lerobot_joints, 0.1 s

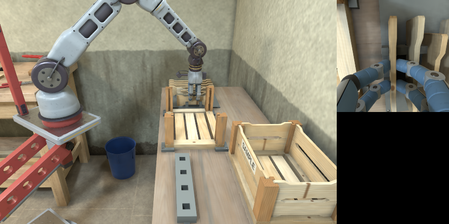R joints 38 42 93 9 43 -78, 793 -357 49, 9 6 -99, 82 56 11, 3, tips 18 -9 146, 18 10 146, -18 10 146, -18 -10 146. Torso joints 377. Base. Camera -168 -869 522, 73 51 -46, 57 -82 -1
{"j1.pos": 38.0, "j2.pos": 41.9, "j3.pos": 93.5, "j4.pos": 8.6, "j5.pos": 43.1, "j6.pos": -78.4, "grip.pos": 2, "thumb_x.pos": 18.2, "thumb_y.pos": -8.9, "thumb_z.pos": 146.4, "index_x.pos": 18.4, "index_y.pos": 10.2, "index_z.pos": 146.1, "middle_x.pos": -18.4, "middle_y.pos": 9.5, "middle_z.pos": 146.3, "ring_x.pos": -18.4, "ring_y.pos": -9.6, "ring_z.pos": 146.2, "t1.pos": 377.2, "forward.pos": 0.0, "left.pos": 0.0, "turn_left.pos": 0.0}

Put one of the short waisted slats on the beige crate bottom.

{"j1.pos": 38.0, "j2.pos": 40.7, "j3.pos": 93.2, "j4.pos": 8.4, "j5.pos": 44.5, "j6.pos": -78.1, "grip.pos": 0, "thumb_x.pos": 18.2, "thumb_y.pos": 2.2, "thumb_z.pos": 141.1, "index_x.pos": 18.4, "index_y.pos": -5.4, "index_z.pos": 138.7, "middle_x.pos": -18.4, "middle_y.pos": -6.3, "middle_z.pos": 138.2, "ring_x.pos": -18.4, "ring_y.pos": 6.6, "ring_z.pos": 138.9, "t1.pos": 377.3, "forward.pos": -0.1, "left.pos": 0.1, "turn_left.pos": 0.0}
